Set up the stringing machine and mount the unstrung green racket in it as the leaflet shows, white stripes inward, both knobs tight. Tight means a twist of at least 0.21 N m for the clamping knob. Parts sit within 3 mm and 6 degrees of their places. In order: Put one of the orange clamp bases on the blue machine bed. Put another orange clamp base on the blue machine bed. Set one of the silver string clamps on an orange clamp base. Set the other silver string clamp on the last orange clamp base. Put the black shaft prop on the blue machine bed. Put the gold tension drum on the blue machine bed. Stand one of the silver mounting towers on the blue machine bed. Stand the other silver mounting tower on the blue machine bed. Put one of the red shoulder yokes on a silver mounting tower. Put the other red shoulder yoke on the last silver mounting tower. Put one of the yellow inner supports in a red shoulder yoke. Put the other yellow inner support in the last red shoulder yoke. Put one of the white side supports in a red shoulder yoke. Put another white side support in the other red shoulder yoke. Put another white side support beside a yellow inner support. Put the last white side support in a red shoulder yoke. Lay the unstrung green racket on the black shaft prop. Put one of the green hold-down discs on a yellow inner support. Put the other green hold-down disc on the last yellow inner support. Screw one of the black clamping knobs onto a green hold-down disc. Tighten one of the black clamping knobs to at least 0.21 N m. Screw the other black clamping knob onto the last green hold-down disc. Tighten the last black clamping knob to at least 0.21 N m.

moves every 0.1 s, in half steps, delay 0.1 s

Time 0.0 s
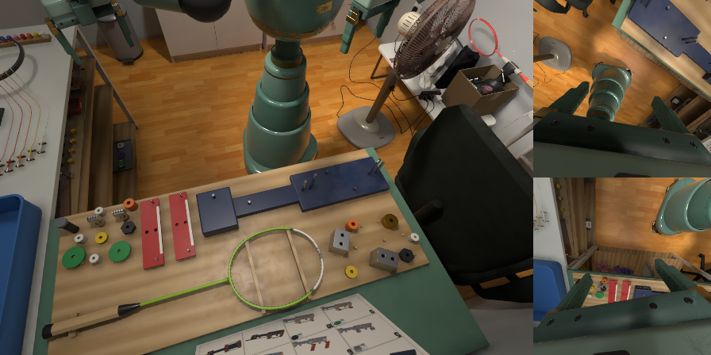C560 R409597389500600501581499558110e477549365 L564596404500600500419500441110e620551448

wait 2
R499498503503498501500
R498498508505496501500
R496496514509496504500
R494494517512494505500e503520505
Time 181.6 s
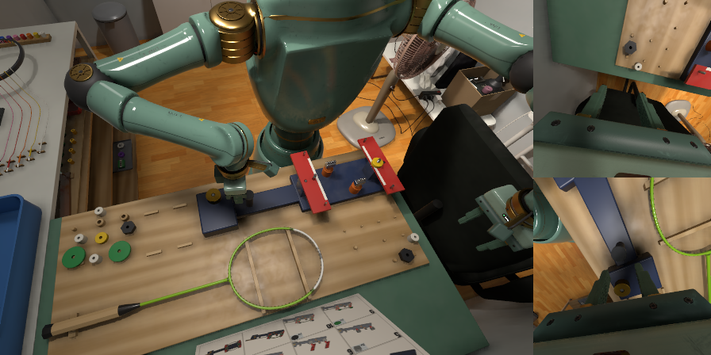C560 R481653324502600501507501400044e414588358 L621636294500600500471500596053e642580363

R367514466499532503500
R367516466499532503500
R365516467499530503500
R364516468499530503500
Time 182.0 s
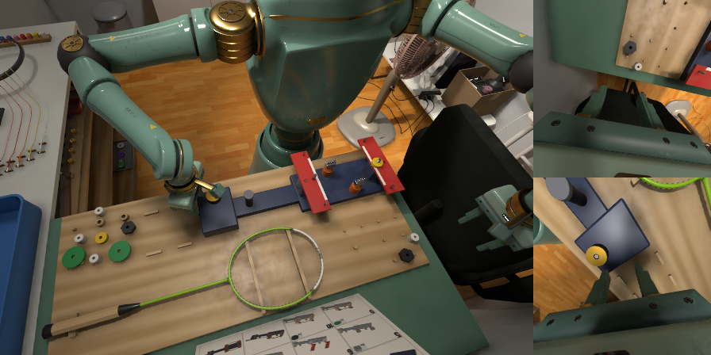C560 R454656316501600501485501401044e408586372 L621636294500600500471500596053e642580363

R365516467499530503500
R365516467499528503500e495502515
R364516465498528501500e497506502
R367520466497528502500e503506489
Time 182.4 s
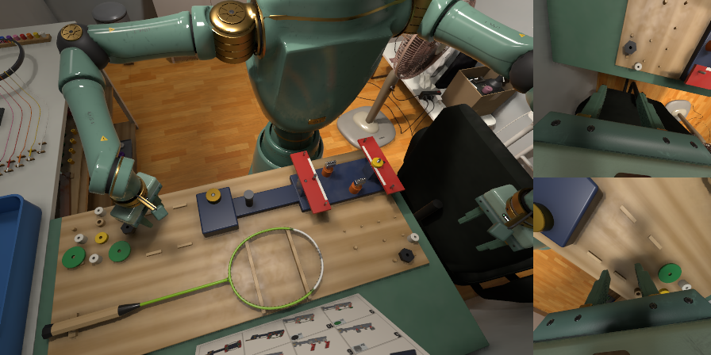C560 R427660309501600501465502406044e407586376 L621636294500600500471500596053e642580363

R368526467498524504500e506506474
R374534469499522503500
R400540474499516503500
R430544483498510504500
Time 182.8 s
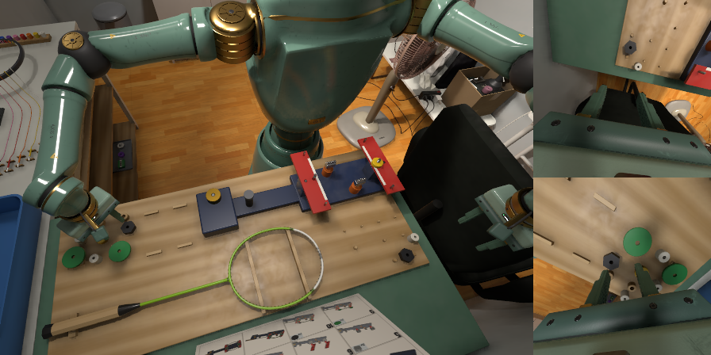C560 R401666301501600501449501414044e409588368 L621636294501600500471500596053e642580363

R458534492
R477520497
hold
hold
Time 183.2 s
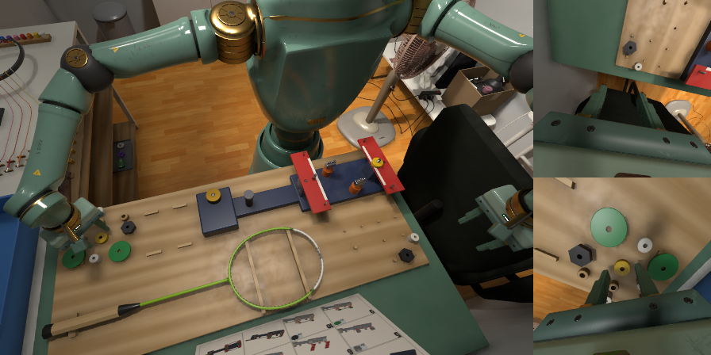C560 R394672299500600500447500415044e411589364 L621636294501600500471500596053e642580363

R498500501
hold
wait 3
R501500502
R501504502
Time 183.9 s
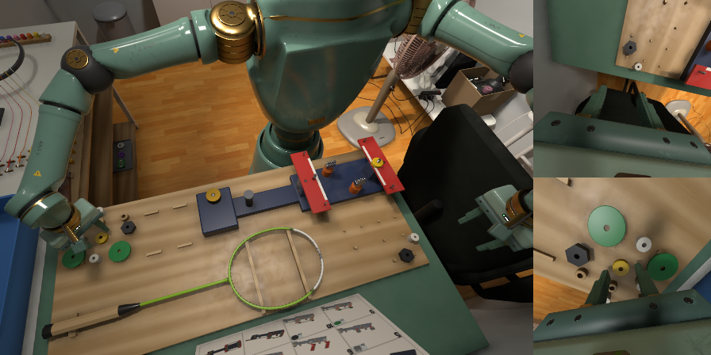C560 R394672299500600500447500415044e411589364 L621636294500600500471500596053e642580363

R501510502
R502512503
R502510503
R502508503
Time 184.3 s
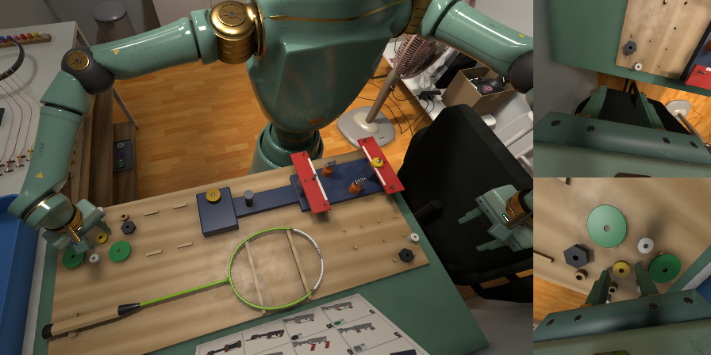C560 R394674300500600500447500415044e411589364 L621636294500600500471500596053e642580363

R501510502
R501512502
R498510501
hold
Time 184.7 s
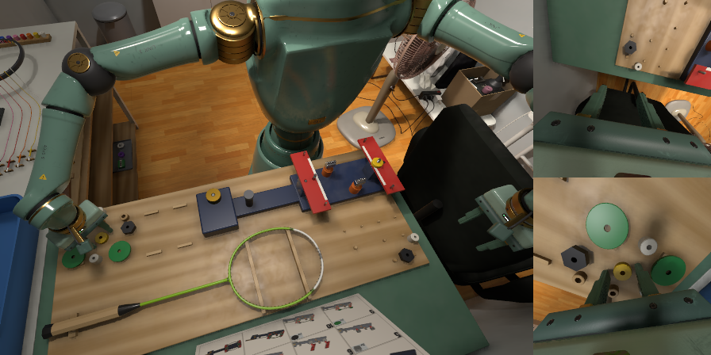C560 R394677300500600500447500415044e411590363 L621636294500600500471500596053e642580363

R500500500
R501500502500500500460
R501500502500500500460
R500498500500500500461
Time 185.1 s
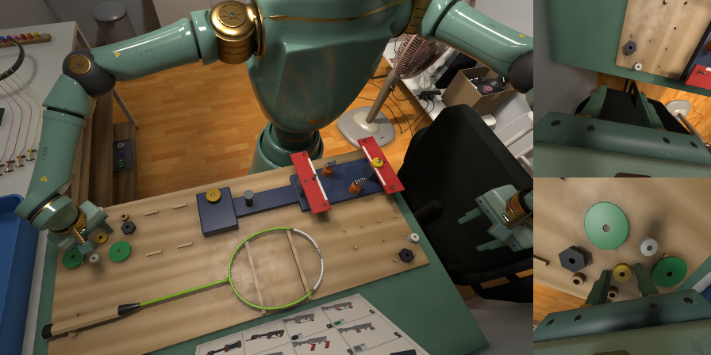C560 R394677300500600500447500415029e411590363 L621636294500600500471500596053e642580363

R500498500
hold
hold
R501494502
R505476501
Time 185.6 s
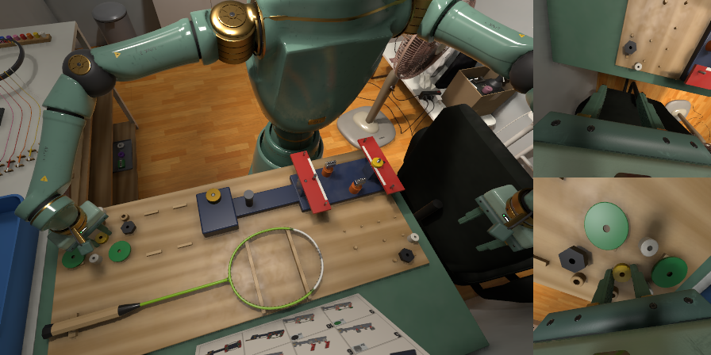C560 R394677300500600500447500415030e411590363 L621636294500600500471500596053e642580363

R516458504500498500500
R549446513500494500500
R584444521502490499500
R607450526502486499500
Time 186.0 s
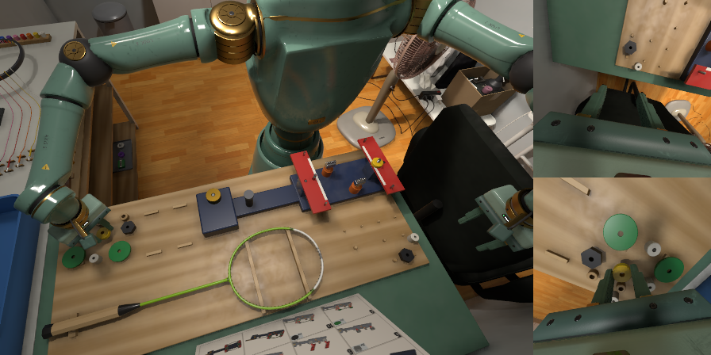C560 R403667302499600500451499413030e408587371 L621636294500600500471500596053e642580363

R620460528501482497500
R625468529501478497500e492498523
R626472531502478499500e495504507
R626476531502478499500
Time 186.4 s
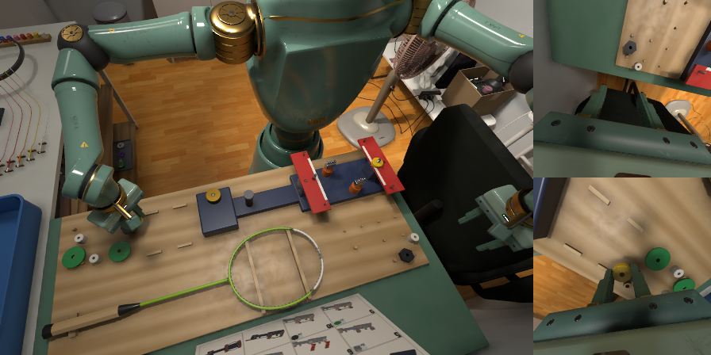C560 R428659308499600499463499407030e407586376 L621636294500600500471500596053e642580363

R627476533502476496500
R626478534502476496500
R627476533502476499500
R627476533502476499500
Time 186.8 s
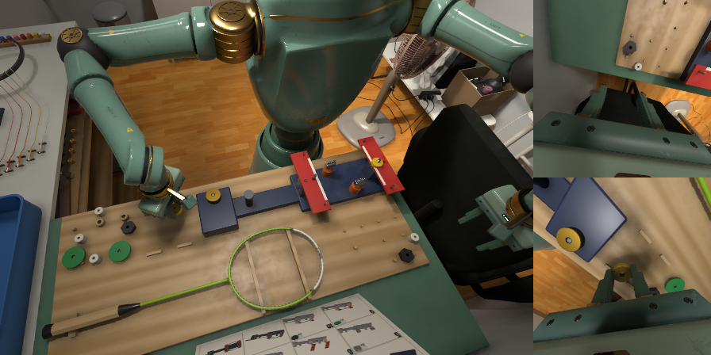C560 R454654316500600499479499402030e408586371 L621636294501600500471500596053e642580363

R627476533502476499500
R628478535502476499500
R628478535502476499500e541506412
R627476536501476497500e556502405
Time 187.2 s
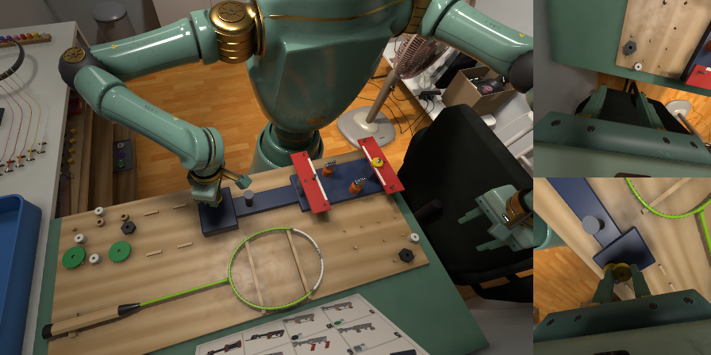C560 R480650323500600500496500400030e415588356 L621636294501600500471500596053e642580363

R627474536501476497500e568496398
R628476537502476499500e586500393
R627478536502476499500
R628478537502476499500
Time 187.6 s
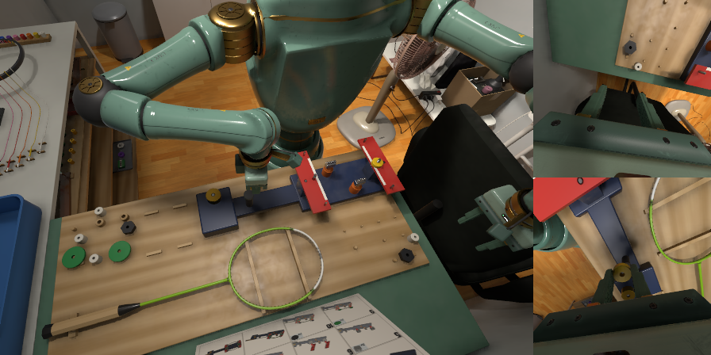C560 R505645330500600500513500401030e432587334 L621636294501600500471500596053e642580363

R627482540502478499500
R628488537501480497500
R621498534501482497500
R595516529499488498500
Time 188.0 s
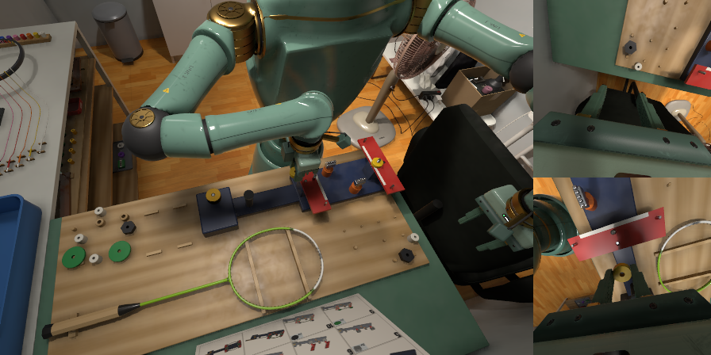C560 R530642338500600500527500404030e460588319 L621636294501600500471500596053e642580363

R563528521500492500500
R532524512
R515514505
R506506503
